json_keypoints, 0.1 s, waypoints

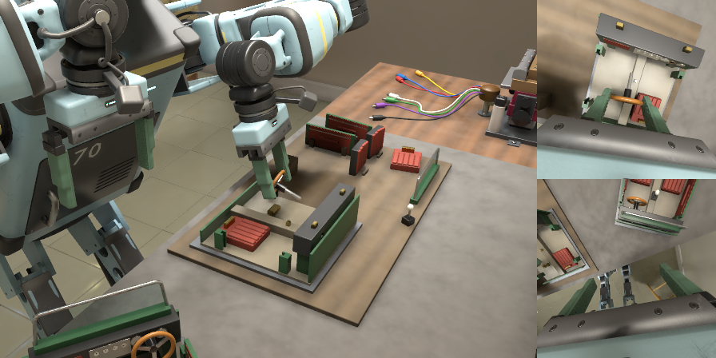R 389 -188 237, 0 0 -100, 0 -100 0, 110. L 426 114 105, 27 7 -96, 23 -97 -1, 54. Base. Camera 925 -559 609, -52 68 -51, 78 62 2
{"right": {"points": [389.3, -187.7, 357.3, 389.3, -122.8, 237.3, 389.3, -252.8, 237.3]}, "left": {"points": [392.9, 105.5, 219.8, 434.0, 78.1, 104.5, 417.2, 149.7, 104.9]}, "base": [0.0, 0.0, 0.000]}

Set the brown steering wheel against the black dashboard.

{"left": {"points": [386.8, 53.3, 195.4, 458.1, 33.0, 95.9, 447.6, 95.8, 95.9]}, "base": [0.0, -0.2, -0.001]}
